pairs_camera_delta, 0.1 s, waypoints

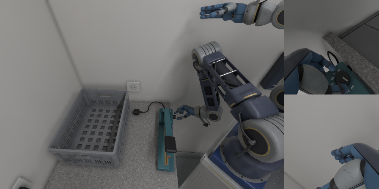R 229 -289 488, -99 9 13, 4 -62 78, 81, tips 13 -10 103, 18 89 104, 3 90 105, -11 90 102. L 220 132 874, -86 47 21, 12 58 -80, 20, tips 12 -16 104, 13 -62 105, 6 -36 61, -8 -34 54. Camera 753, -1 -71 -70

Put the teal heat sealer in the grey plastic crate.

R: position x=+1 y=+1 z=+0 rotation rx=+0.1 ry=+0.0 rz=+0.0 | L: position x=+34 y=-16 z=-7 rotation rx=+3.5 ry=+0.0 rz=-8.0 grip=-1 thumb thumb_x=-1 thumb_y=+1 thumb_z=+0 index index_x=+1 index_y=+0 index_z=+0 middle middle_x=+0 middle_y=+0 middle_z=+1 ring ring_x=+0 ring_y=+0 ring_z=+1
